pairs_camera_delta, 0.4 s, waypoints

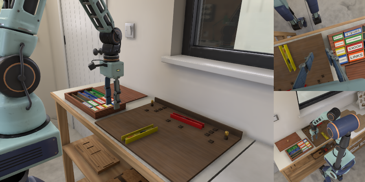R -107 48 871, -2 94 34, -64 -27 72, 51. Base. Camera 433, 1 -94 -34

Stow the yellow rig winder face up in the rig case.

position x=+111 y=+47 z=-112 rotation rx=-0.7 ry=+1.9 rz=+0.5 grip=-10 | base forward=+0 left=+0 turn_left=+0.0
